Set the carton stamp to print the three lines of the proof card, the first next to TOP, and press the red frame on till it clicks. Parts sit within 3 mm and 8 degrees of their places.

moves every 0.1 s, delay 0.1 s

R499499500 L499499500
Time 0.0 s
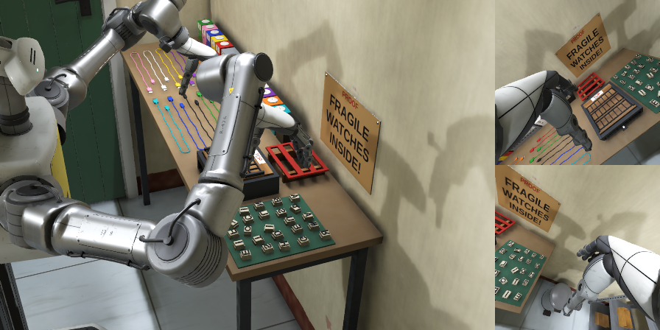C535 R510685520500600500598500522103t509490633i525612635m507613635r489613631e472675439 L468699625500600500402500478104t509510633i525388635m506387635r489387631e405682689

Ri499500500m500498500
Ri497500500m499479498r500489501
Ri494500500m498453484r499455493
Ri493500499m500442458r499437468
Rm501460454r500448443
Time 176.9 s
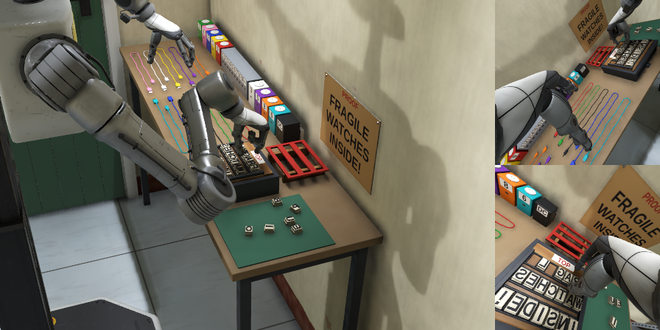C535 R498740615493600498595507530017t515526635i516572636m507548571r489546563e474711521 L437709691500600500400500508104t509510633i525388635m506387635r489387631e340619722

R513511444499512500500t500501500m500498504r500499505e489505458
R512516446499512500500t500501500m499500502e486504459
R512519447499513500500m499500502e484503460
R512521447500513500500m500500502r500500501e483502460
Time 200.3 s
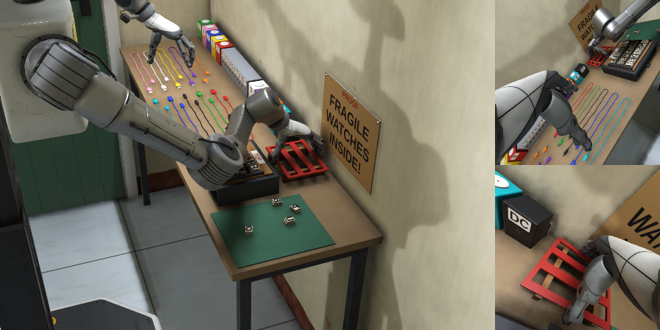C535 R531761639500600500594500535103t508480628i525621630m507621631r489621628e477704545 L437709691500600500400500508104t509510633i525388635m506387635r489387631e340619722

Rt500498499i500498501m500499500r500499500
Rt500509503i500493502m500498500r500499500
Rt500522506i499487504m500496500r500498501
Rt500529507i499484504m500491501r500497501
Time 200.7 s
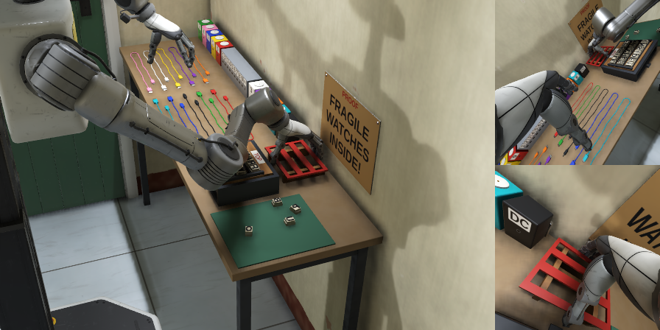C535 R531761639500600500594500535103t507478627i525619631m507618632r489618629e477704545 L437709691500600500400500508104t509510633i525388635m506387635r489387631e340619722

R500498498t499526506i499483504m500490501r500496501
R500497499t500528506i499480506m500487503r500495501
R500492499t500529505i499481505
R498486499t500529505i499482505m499489502r500497501
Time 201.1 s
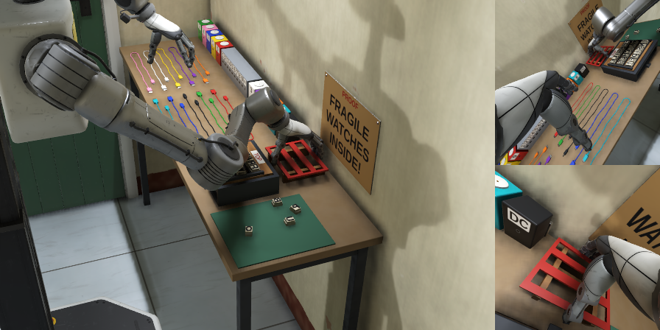C535 R532760639500600500594500535103t508481628i525618632m507617632r489618629e477704545 L437709691500600500400500508104t509510633i525388635m506387635r489387631e340619722

R496478497t500529505
R493472496t500528505i499481505r500496501e508493495
R484469493t500528505m500488502e507496490
R473471489t499528505e503501487
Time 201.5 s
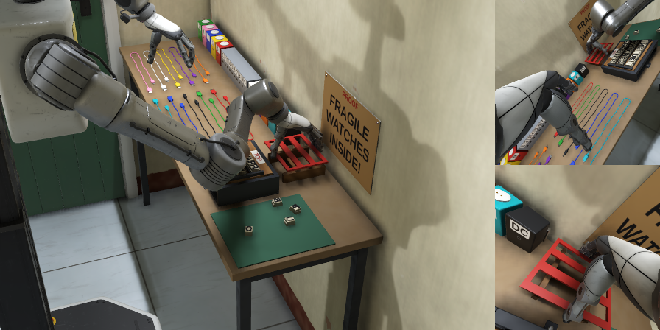C535 R530753638500600501594500534103t508482629i525619632m507618633r489619629e479702543 L437709691500600500400500508104t509510633i525388635m506387635r489387631e340619722

R461479484t499528505e496509483
R453486482t499528504e491513483
R448494480t499528504e487517483
R447497480t499527504e485518484
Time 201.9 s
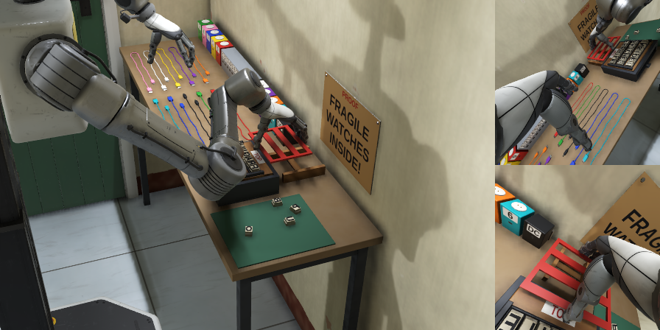C535 R516744633501600501594499534103t508482629i525619632m507618633r489619628e478705536 L437709691500600500400500508104t509510633i525388635m506387635r489387631e340619722

R448501480t499527504e484519486
R451502481t499527504i499479505e483517488
R459503484t499526504e485514491
R469504487t499526504e488510494
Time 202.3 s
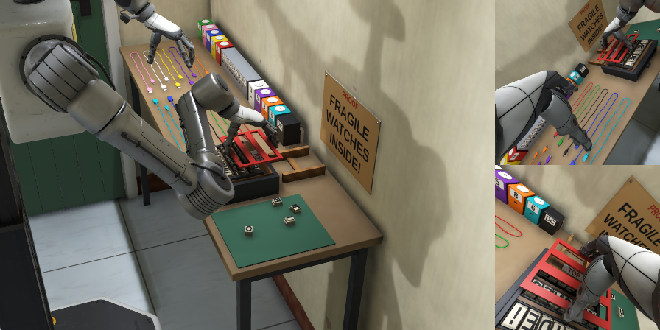C535 R495743625501600501594499534103t508482629i525619632m507618633r489619628e472713529 L437709691500600500400500508104t509510633i525388635m506387635r489387631e340619722

R480505492t499526504
R490503496t499526504
R496501498t499526504
Rt499526504
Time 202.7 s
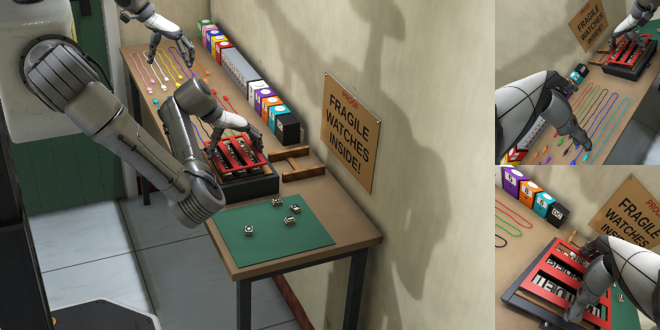C535 R486745622501600501594499534103t508482629i525619632m507618633r489619628e468716526 L437709691500600500400500508104t509510633i525388635m506387635r489387631e340619722

Rt499526504
Rt499526504
Rt499526504r500494502
R499502498501500501500t499526504
R499504498503501501500t499526504
R499506498t499526504
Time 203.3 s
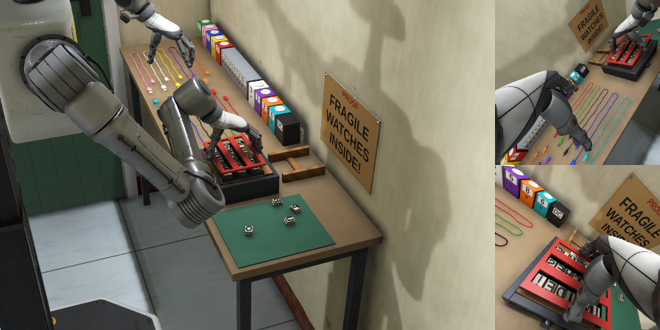C535 R486745622500600501594500535103t508482629i525619632m507618633r489619628e467717526 L437709691500600500400500508104t509510633i525388635m506387635r489387631e340619722

R499506498t499526504
R499506499t499526504
R499505499t499526504
R499503499t499526504i498479505
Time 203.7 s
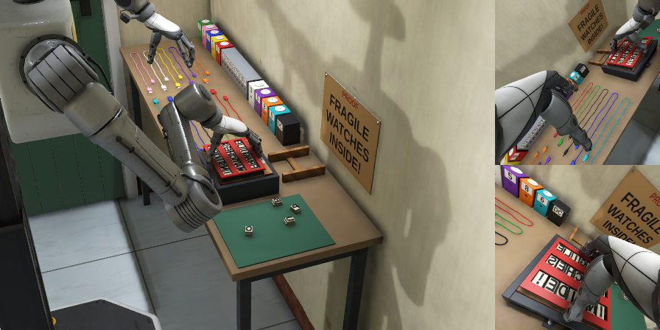C535 R486748622499600503594500534103t508482629i526619632m507618633r489619628e466718525 L437709691500600500400500508104t509510633i525388635m506387635r489387631e340619722

Rt499526504
Rt499526504
Rt499525504
Rt499532505i499475506m500485502r500493502
R499503499t500548503i498466506m500480502r500490503
R499505499t500550503i498465506m500479502
R499507499t500551503i498465506
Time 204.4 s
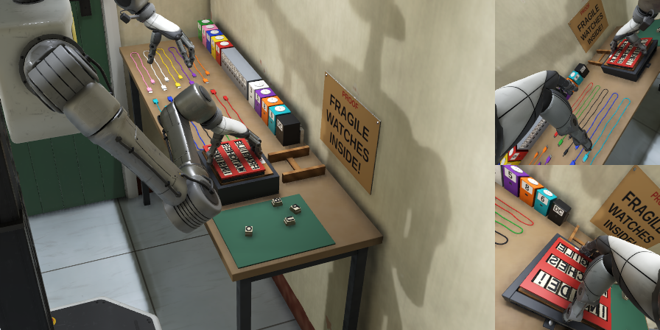C535 R486749622499600503594500534103t508482629i525618632m507618633r489619629e466718525 L437709691500600500400500508104t509510633i525388635m506387635r489387631e340619722

R499510499t500551502
R499513499t500551502
R499516498t501553502m499481502r500491502
R500518498t501553502i498465506
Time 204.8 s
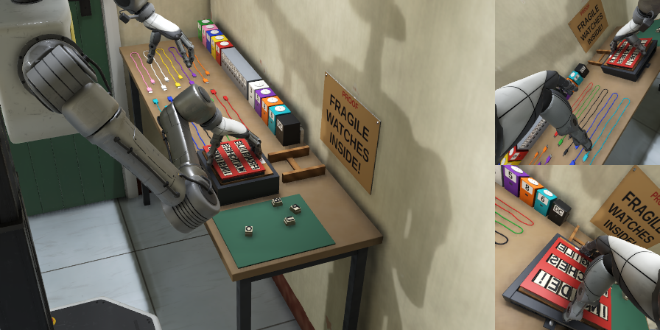C535 R486749622500600503594499534103t508482630i525619632m507618633r489619629e465718525 L436708691500600500400500508104t509510633i525388635m506387635r489387631e341619722

R500520498500500501500t501553501
Rt501554501r500491502
Rt501554501r500492502
Rt501553501
Rt501554501
R500519498t501554501
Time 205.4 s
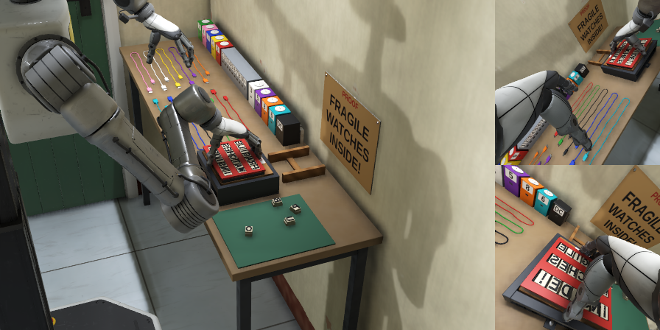C535 R486749622500600503594499534103t508482630i525619631m506618632r488619628e465718525 L436708691500600500400500508104t509510633i525388635m506387635r489387631e341620723

R500515498t501553501
R500510498t501553501
R500505498t501553501m500480502e501499497
R500502498t501553501
R500500498t501553501
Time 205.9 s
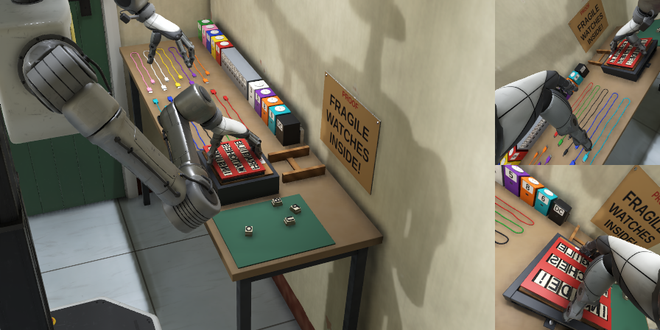C535 R486749622499600503594500534103t508483630i525619631m507618633r488619628e466718525 L437709691500600500400500508104t509510633i525388635m506387635r489387631e341620723

R499498498t501553501
R499497498t501553501
R499497499t501552501
Rt501552501
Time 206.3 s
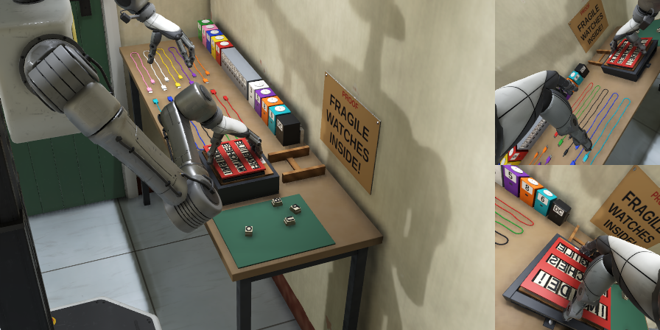C535 R486748622498600503594501534103t508483630i525620631m507619633r489620628e466718525 L437709691500600500400500508104t509510633i525388635m506387635r489387631e340619722

Rt501552501
Rt501552501
Rt501552501
R500498499t501552501
R500495499t501552501
R499492499t501552501
R499492499t501552501
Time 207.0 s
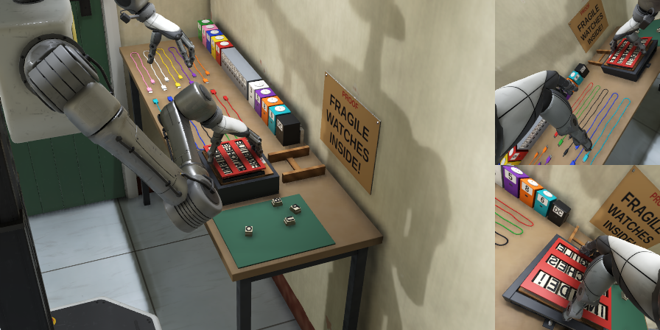C535 R486748622499600503594500534103t508483630i525620631m507619633r489620628e466717525 L437709691500600500400500508104t509510633i525388635m506387635r489387631e340619722

R499493498t501552501
R500496498t501552501
Rt501552501
Rt501552501
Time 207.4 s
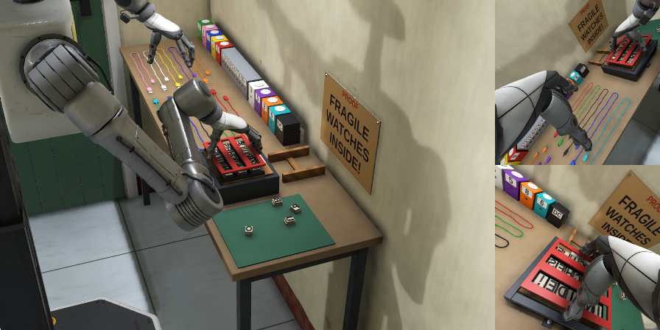C535 R486745622499600503594500534103t508483630i525620631m507619633r489620628e467717525 L437709691500600500400500508104t509510633i525388635m506387635r489387631e340619722

Rt501552501
Rt502552501
R500502498501500501500t502552501
R501504498502500502500t502552501
R501505498502500502500t502552501
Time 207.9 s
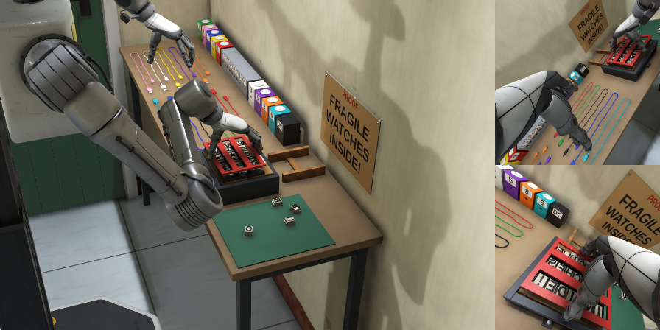C535 R486746621498600504594501534103t508483630i525620631m507619633r489620628e466717525 L437709691500600500400500508104t509510633i525388635m506387635r489387631e340619722

R500505498t502552501
R499506499t502552501
R499506499t502552501
Rt502552501
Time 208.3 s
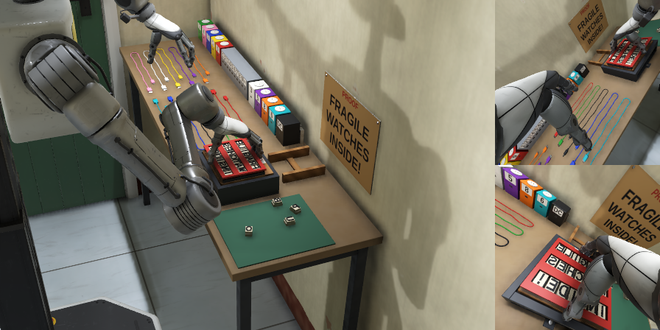C535 R486748621496600505594502534103t508483630i525620631m507619633r489620628e466718523 L437709691500600500400500508104t509510633i525388635m506387635r489387631e340619722

Rt502552501
Rt502551501r500490503
Rt502551501
R500502498t502551501
R500503498t502551501
R500505498t502551501
R500509499t502551501
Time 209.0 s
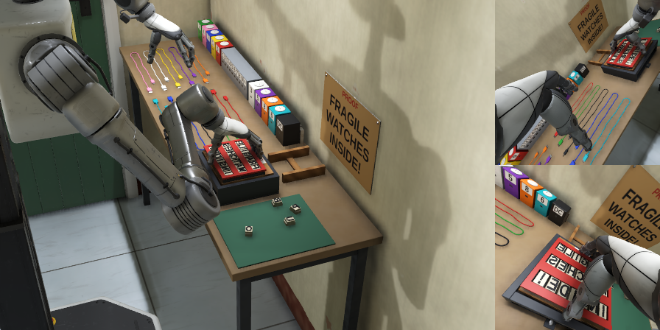C535 R486749621496600505594502534103t508483630i525620631m507619633r489620628e465718523 L437709691500600500400500508104t509510633i525388635m506387635r489387631e340619722

R500512498t502551501
R500516498t501553501r500491502e499501497
R500519498t501553501
R500522498t501553501
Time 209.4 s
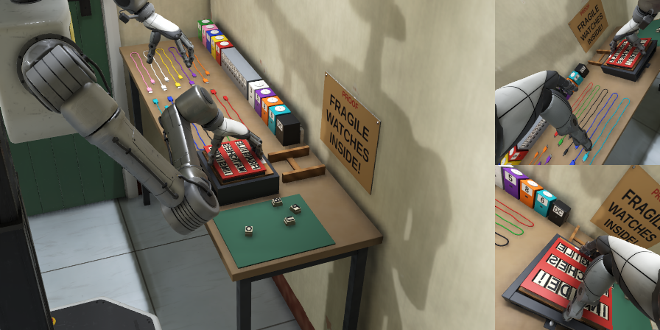C535 R486749622498600506594500534103t508483630i525620631m507619632r489620628e465718523 L436708691500600500400500508104t509510633i525388635m506387635r489387631e341620722

R500524498t501553501r500492502
Rt501553501
Rt501553501
Rt501553501r500493502
Rt501553501
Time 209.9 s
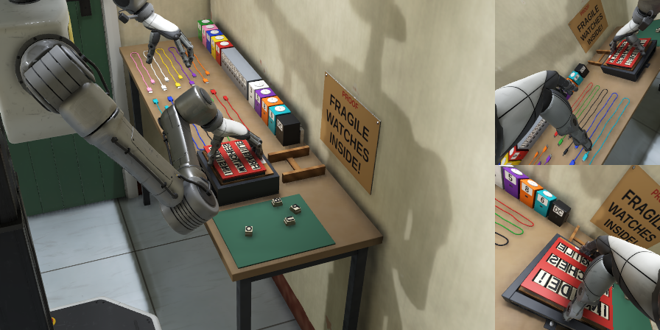C535 R486750622498600506594500534103t508483630i525620631m507619631r489620627e465718523 L436708690500600500400500508104t509510633i525388635m506387635r489387631e341620723

Rt501553501
R501518498t501553501
R501512498t501553501
R500507498t501553501
R500502498t501553501
R500500498t501553501
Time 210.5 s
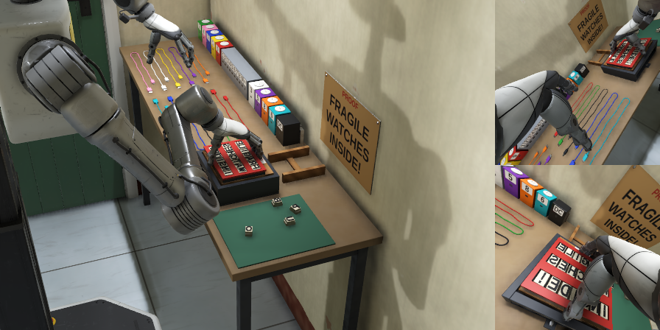C535 R486749622497600505594501534103t508484630i525620631m507619632r489620627e465718523 L436709691500600500400500508104t509510633i525388635m506387635r489387631e341620723

R500498498t501553501
R500497498t501553501
R501496498t501552501
Rt501552500
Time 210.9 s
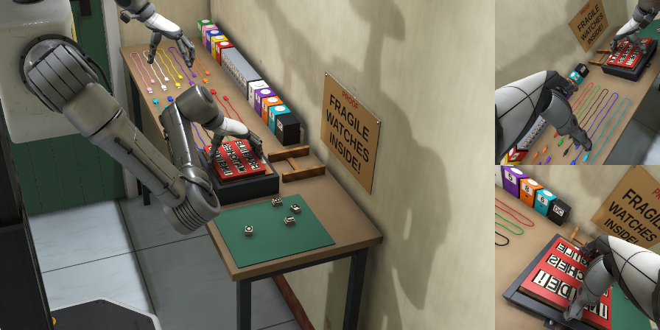C535 R486749621497600505594501534103t508484630i525620631m507619632r489620627e465718523 L437709691500600500400500508104t509510633i525388635m506387635r489387631e340619722

R500496499t501553501
Rt501552501
Rt501552500
Rt500541504i498474506m499485502r500494502
R500498498t500513503i499491503m500495501r500498501
Rt500499500i500501500m500500499r500501500
Rm500501500r500501499
Rt500500499i500500499m500501499r500501499
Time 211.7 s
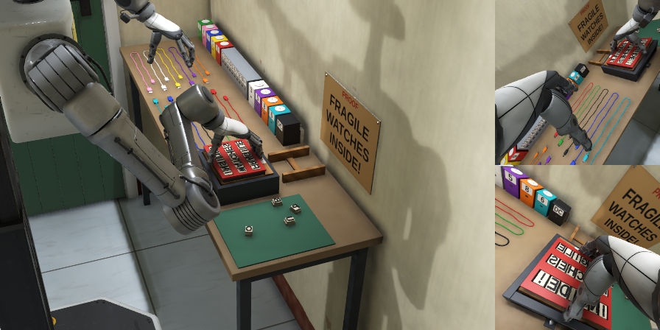C535 R486749621496600505594502534103t508483630i525621631m507620632r489621627e465718523 L437709691500600500400500508104t509510633i525388635m506387635r489387631e340619722

Rt500501499i500500499r500501499
Rt500499498i500503498m500503498r500503498
R500497499t499495497i500506496m500505496r500506495
R500494499t499490495i499507494m500507493r500509493
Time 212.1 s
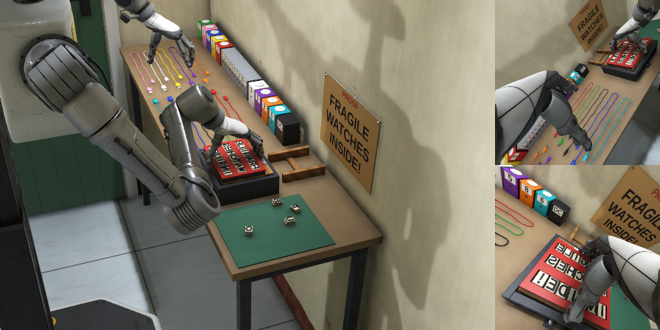C535 R486748621497600505594502534103t508481628i526622630m507622631r489623626e465718523 L437709691500600500400500508104t509510633i525388635m506387635r489387631e340619722

R499487499t499492497r500508494e507495504
R499480499t499495498m499503497r500504498
R500472496r500500501
R500467492t500498499r500498502
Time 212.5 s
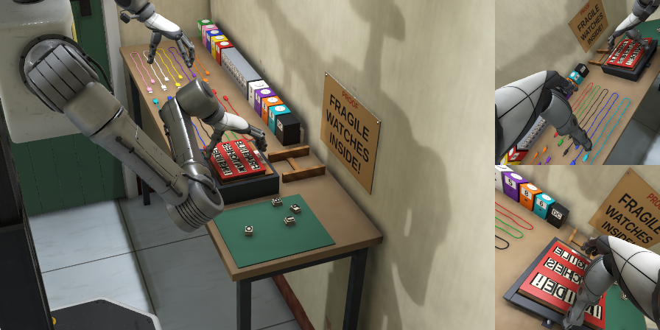C535 R486745621497600505594501534103t507475626i525629624m507629624r489632619e467717524 L437709691500600500400500508104t509510633i525388635m506387635r489387631e340619722

R501465485
R501465479e511491493
R502469475
R502474475
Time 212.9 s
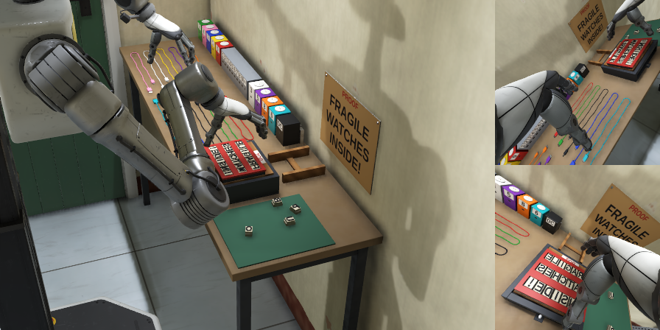C535 R487730616497600506594501534103t507475626i525629624m506629624r489630621e471714523 L437709691500600500400500508104t509510633i525388635m506387635r489387631e340619722

R502481478
R501487484
R500493491
hold
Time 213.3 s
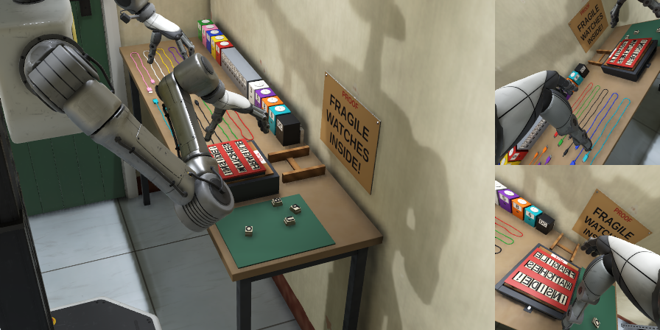C535 R487721608497600506594501534103t507475626i525629624m506629624r489630621e473712518 L437709691500600500400500508104t509510633i525388635m506387635r489387631e340619722

hold
hold
hold
hold
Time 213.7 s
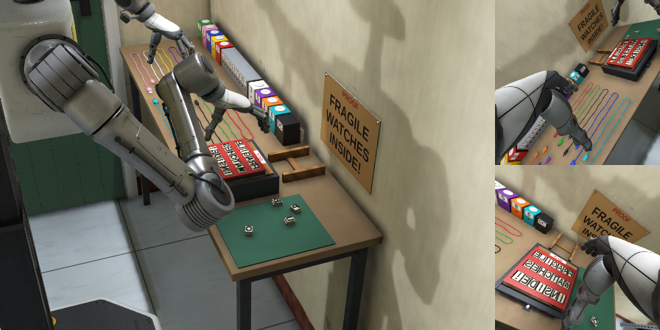C535 R488721607496600505594502534103t507475626i525629624m506629624r489630621e473712518 L437709691500600500400500508104t509510633i525388635m506387635r489387631e340619722

hold
hold
hold
hold
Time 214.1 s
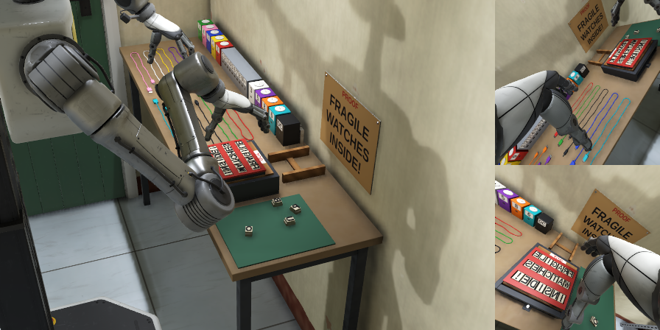C535 R488721607496600505594502534103t507475626i525629624m506629624r489630621e473712518 L437709691500600500400500508104t509510633i525388635m506387635r489387631e340619722

hold
hold
hold
hold
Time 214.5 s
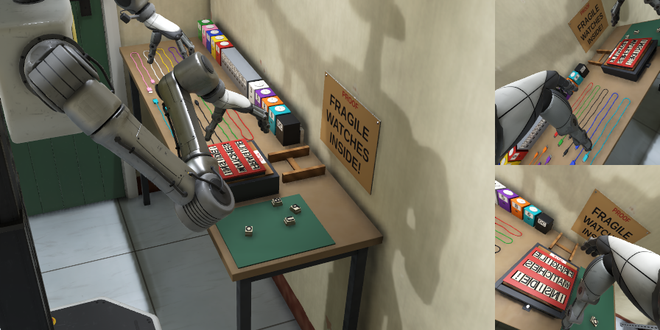C535 R488721607496600505594502534103t507475626i525629624m506629624r489630621e473712518 L437709691500600500400500508104t509510633i525388635m506387635r489387631e340619722

done
